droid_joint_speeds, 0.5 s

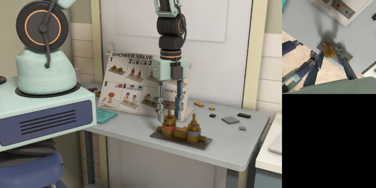R joints 16 33 18 127 -25 23 -55, 406 1 77, 0 0 -100, 98 -22 0, 46. Torso joints 363. Base. Camera -193 -702 450, 54 78 -31, 82 -57 -1

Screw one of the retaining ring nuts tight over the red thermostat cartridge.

[-0.41, -0.04, -0.47, 0.01, 0.64, -0.07, 1.40, 0.71, 0.000, 0.000, 0.000, 0.000]
